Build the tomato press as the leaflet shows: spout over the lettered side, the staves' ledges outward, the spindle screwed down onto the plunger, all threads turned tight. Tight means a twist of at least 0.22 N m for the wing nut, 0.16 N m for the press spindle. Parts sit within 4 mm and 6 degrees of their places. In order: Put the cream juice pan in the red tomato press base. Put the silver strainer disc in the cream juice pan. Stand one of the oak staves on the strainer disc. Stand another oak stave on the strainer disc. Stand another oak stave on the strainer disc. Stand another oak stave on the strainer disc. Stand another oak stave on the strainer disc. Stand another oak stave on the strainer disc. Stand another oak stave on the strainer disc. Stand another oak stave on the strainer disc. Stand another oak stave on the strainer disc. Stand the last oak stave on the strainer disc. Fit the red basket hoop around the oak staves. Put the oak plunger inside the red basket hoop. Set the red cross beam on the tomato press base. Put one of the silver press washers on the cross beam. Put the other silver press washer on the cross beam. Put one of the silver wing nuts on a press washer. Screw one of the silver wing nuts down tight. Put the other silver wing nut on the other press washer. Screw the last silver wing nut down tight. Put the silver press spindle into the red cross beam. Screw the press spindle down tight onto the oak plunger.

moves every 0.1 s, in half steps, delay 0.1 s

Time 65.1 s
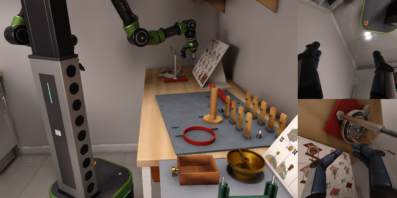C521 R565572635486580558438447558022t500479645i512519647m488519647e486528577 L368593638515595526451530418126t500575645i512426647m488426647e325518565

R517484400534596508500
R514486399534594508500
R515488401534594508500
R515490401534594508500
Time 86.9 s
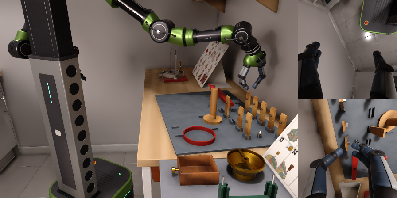C521 R612576491496600499400496491021t500480645i512519647m488519647e518517527 L368611638515595526451530418126t500575645i512426647m488426647e325537565

hold
R498500501
hold
R498498501
R497498503502498499500
R496498506
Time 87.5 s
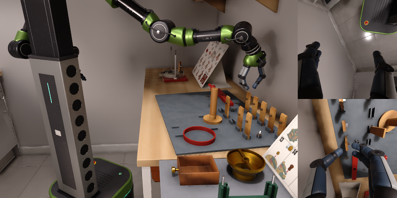C521 R612576492496600500400496491021t500480645i512519647m488519647e518517526 L368611638515595526451530418126t500575645i512426647m488426647e325537565

R494496507
R496496506
hold
hold
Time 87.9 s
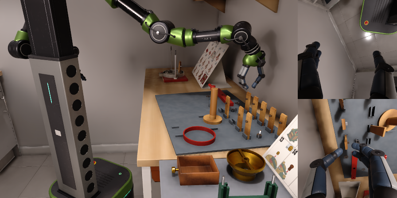C521 R612576492497600500401497490021t500480645i512519647m488519647e518518527 L368611638515595526451530418126t500575645i512426647m488426647e325537565

hold
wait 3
R499510503
R499526503
R501542502
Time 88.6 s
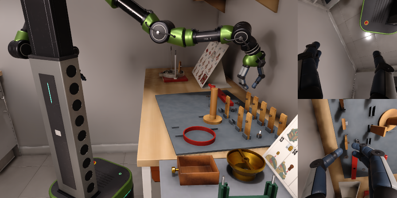C521 R612577493497600500401497490021t500480645i512519647m488519647e518518527 L368611638515595526451530418126t500575645i512426647m488426647e325537565

R501550502
R499544503
R497532503
R496516502
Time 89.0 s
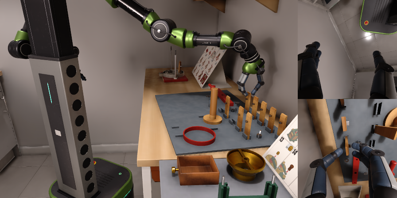C521 R613586493496600500401496490021t500480645i512519647m488519647e519516526 L368611638515595526451530418126t500575645i512426647m488426647e325537565

hold
hold
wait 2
R498498501t500504500i500495500m500495500
Rt500505500m500494500
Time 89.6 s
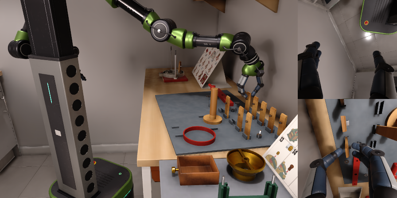C521 R613587493497600500401497490021t500480645i512519647m488519647e519516526 L368611638515595526451530418126t500575645i512426647m488426647e325537565

Ri500494500m500494500
Rt500505500i500494499m500494499
Rt500505500i500494500m500494500
Rt500505500i500495500m500494500
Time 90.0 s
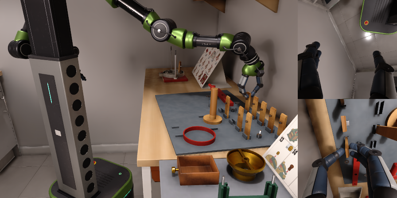C521 R613587493497600500401497490010t500485645i512513647m488512647e519516526 L368611638515595526451530418126t500575645i512426647m488426647e325537565

Rt500502500i500495500m500495500
Rt500503499i500498499m500498499
R498498501498500501500t500507497i500496498m500495497
Rt500511495i500493496m500493496
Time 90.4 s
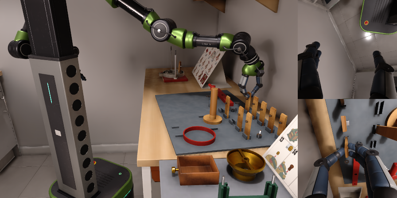C521 R613587493497600500401497490005t500487646i512509647m488509648e519516526 L368611638515595526451530418126t500575645i512426647m488426647e325537565

R498496501t500511495m500492496
R498488501t500511495i500492496m500491496
R499476503i500492497
R503456512
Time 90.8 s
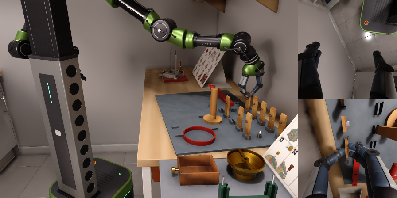C521 R613586493496600499401496490003t500489645i512509646m488509647e519516527 L368611638515595526451530418126t500575645i512426647m488426647e325537565

R505438526500496500500
R502428558500490500500
R495426591498482501500
R478436624496470502500
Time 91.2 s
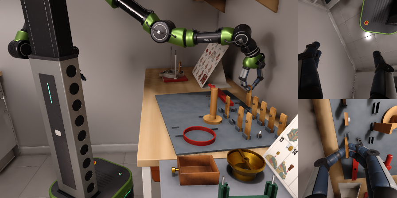C521 R614578497496600499401496488003t500489645i512509646m488509647e518518529 L368611638515595526451530418126t500575645i512426647m488426647e325537565

R459446645495460504500
R444456656495452504500
R435462660495450504500
R431466661495448504500
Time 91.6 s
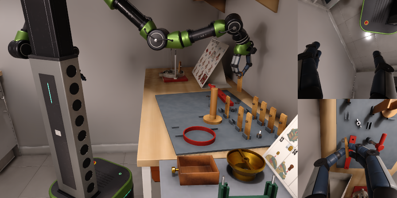C521 R607567523496600495407495464003t500489645i512509646m488509647e511531543 L368611638515595526451530418126t500575645i512426647m488426647e325537565

R428468660495448504500
R428468660493446505500
R428470658493446505500
R426470661493446505500
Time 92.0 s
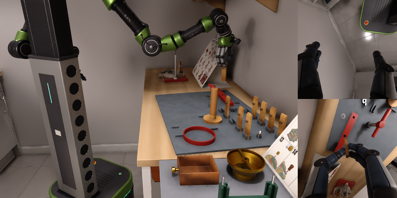C521 R596561550497599489422491438003t500489645i512509647m488509647e504538554 L368611638515595526451530418126t500575645i512426647m488426647e325537565

R426472659493446503500
R424472660494444502500
R423472658494444500500
R423474658494444500500
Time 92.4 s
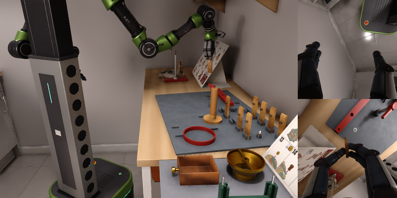C521 R585557574500599485443487419003t500489645i512509647m488509647e500541562 L368611638515595526451530418126t500575645i512426647m488426647e325537565

R423474658492446501500
R420474657492446501500
R420476657494446500500
R420476655493444499500
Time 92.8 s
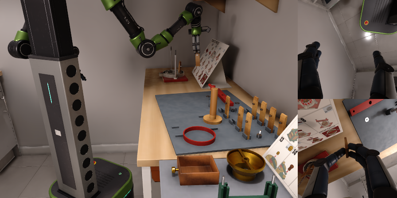C521 R571552604506598480476482405003t500489645i512509647m488509647e495542576 L368611638515595526451530418126t500575645i512426647m488426647e325537565

R420478655493444499500t500510496i500491496
R417478654492444497500
R415482648492444497500
R410494633494448496500
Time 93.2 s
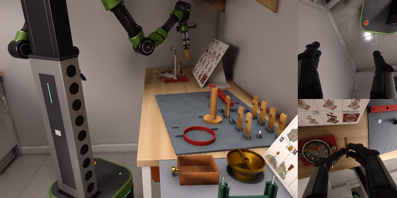C521 R557549631515597478508477403003t500489645i512509646m488509647e491540589 L368611638515595526451530418126t500575645i512426647m488426647e325537565

R412512611495452498500
R426540572497464499500
R446564538497476499500
R473582518500488500500
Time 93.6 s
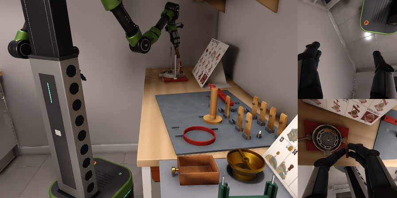C521 R545551649522595479531473409003t500489645i512509646m488509647e486540594 L368611638515595526451530418126t500575645i512426647m488426647e325537565

R490592513
R502592514
R507586517
R505568513
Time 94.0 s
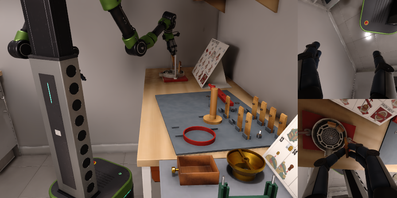C521 R542566652522595480536473411003t500489645i512509646m488509647e481544591 L368611638515595526451530418126t500575645i512426647m488426647e325537565

R501548508
R499526503
hold
hold
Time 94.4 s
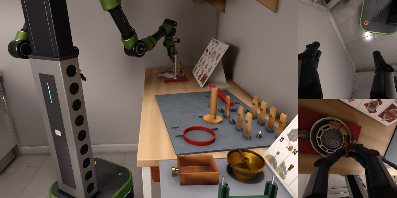C521 R543576654522595480536473411003t500489645i512509646m488509647e480545590 L368611638515595526451530418126t500575645i512426647m488426647e325537565

hold
hold
hold
hold
R499498498
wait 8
R504500500499500498500
R511504500497498497500
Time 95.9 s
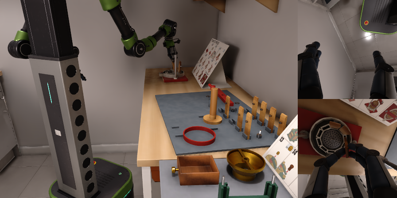C521 R543576654523595481536473411003t500489645i512509646m488509647e480545590 L368611638515595526451530418126t500575645i512426647m488426647e325537565

R511506500
hold
R500504500
R498502501
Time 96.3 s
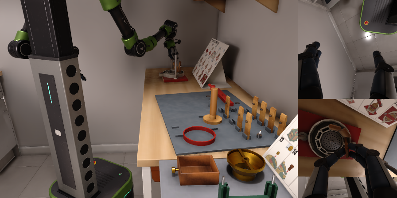C521 R545577654524595479536472411003t500489645i512509646m488509647e480544591 L368611638515595526451530418126t500575645i512426647m488426647e325537565

R496502502
R496502502
R496502502
R496502502
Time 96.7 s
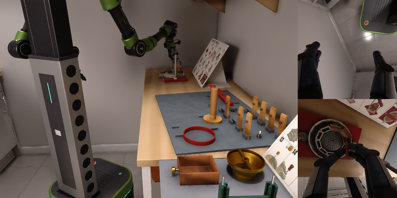C521 R544578655524595479536471411003t500489645i512509646m488509647e480544591 L368611638515595526451530418126t500575645i512426647m488426647e325537565

R496502500
R495502498
R494500496
R495500493
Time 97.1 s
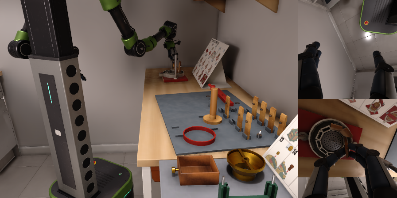C521 R544579655524595479536471411003t500489645i512509646m488509647e480545591 L368611638515595526451530418126t500575645i512426647m488426647e325537565

R501502491499502503500t500509497i500490496
R506504489498502505500
R507502491
hold
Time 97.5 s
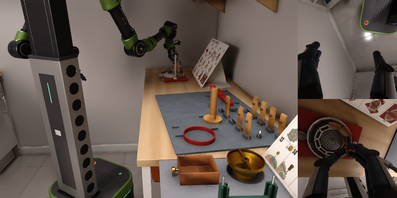C521 R544579654523595479536471411003t500489645i512509646m488509647e480545590 L368611638515595526451530418126t500575645i512426647m488426647e325537565

hold
hold
hold
hold
R508504494497502508500
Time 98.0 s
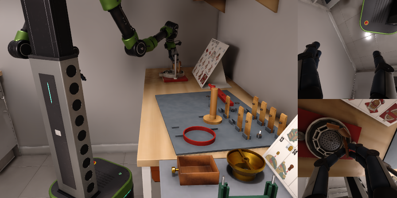C521 R545579653521595478536472411003t500489645i512509646m488509647e481544591 L368611638515595526451530418126t500575645i512426647m488426647e325537565

R520508490493504514500
R524512490492504516500
R520514492495504513500
R510514494497502508500
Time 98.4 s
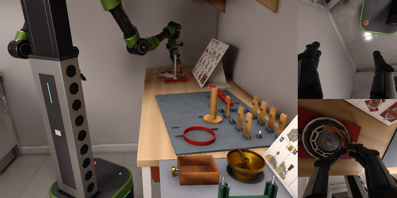C521 R547581652514596475537471412003t500489645i512509647m488509647e486541593 L368611638515595526451530418126t500575645i512426647m488426647e325537565

R502510495
R498506496
hold
R499500498500500500500
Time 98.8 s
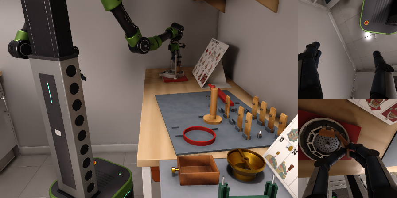C521 R548583652511596474537471411003t500489645i512510647m488509647e486541593 L368611638515595526451530418126t500575645i512426647m488426647e325537565

hold
hold
hold
hold
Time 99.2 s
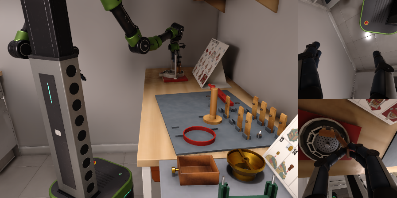C521 R549583652511596474537472411003t500489645i512510647m488509647e487541593 L368611638515595526451530418126t500575645i512426647m488426647e325537565

Rt500504498i500494497m500495498
Rt500501500i500499500m500499500
Rt500498500i500502500m500501500
Rt500497500i500503500m500503500
Rt500496500i500504500m500504500
Rt500492500i500508499m500509499
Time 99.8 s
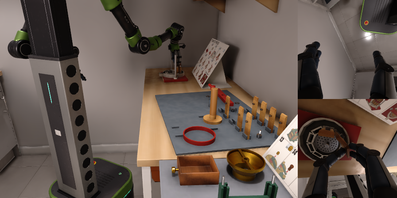C521 R549583652511596474537471411007t500487645i512512647m488511647e487541593 L368611638515595526451530418126t500575645i512426647m488426647e325537565

Rt500494500m500507499
hold
Ri500502500m500502500
hold
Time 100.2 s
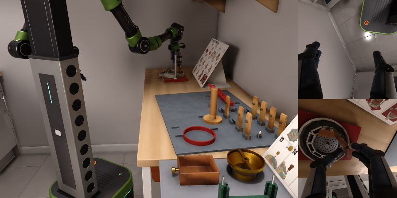C521 R549583652511596474537471411021t500480645i512519646m488518646e487541593 L368611638515595526451530418126t500575645i512426647m488426647e325537565

R497492499
R498482501
R505462502500502500500
R514440503500504500500
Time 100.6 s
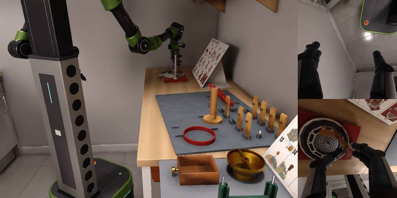C521 R549581652511596474537471411022t500480645i512519646m488519646e487540593 L368611638515595526451530418126t500575645i512426647m488426647e325537565

R533430486501514497500
R549432458503524497500
R563448417504536494500
R570464382503546492500
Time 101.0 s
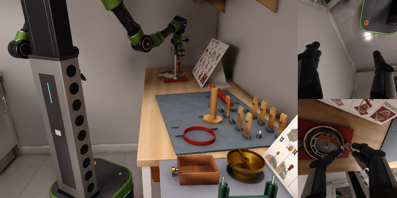C521 R556570646510596474525472407022t500480645i512519646m488519646e492538593 L368611638515595526451530418126t500575645i512426647m488426647e325537565

R570480356503552492500
R567488344502552490500
R564492341502552490500
R562494342502552490500
